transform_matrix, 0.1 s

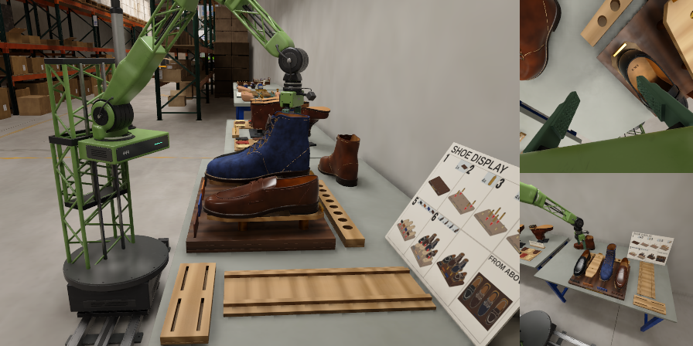R 878 53 211, 0 -1 -100, -1 -100 1, 100. Base. Camera 1380 -1245 467, -42 86 -29, 90 44 1
matrix: 1.000 -0.008 0.001 0.878 -0.008 -1.000 -0.006 0.053 0.001 0.006 -1.000 0.211; gripper: 0.100
base: 0.000 0.000 0.000

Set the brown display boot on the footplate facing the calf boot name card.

matrix: 0.987 -0.163 0.005 0.901 -0.163 -0.987 -0.004 0.089 0.006 0.003 -1.000 0.211
